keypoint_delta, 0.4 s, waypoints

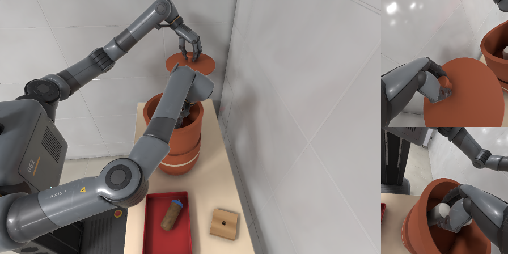R -62 580 559, 1 100 0, -87 1 49, 39, tips 16 21 123, 26 77 124, 6 76 124, -13 40 61. L 7 480 877, 9 100 -4, -91 10 40, 19, tips 17 -29 123, 25 -65 125, 6 -64 124, -14 -58 121. Camera 908, 1 74 68, 100 -2 0

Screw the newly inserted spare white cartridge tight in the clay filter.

R498499498460501487541500515t506539485i498476494m500478492r500501496 L500497499513498494486501506t505464484i498525490m500515493r500500500
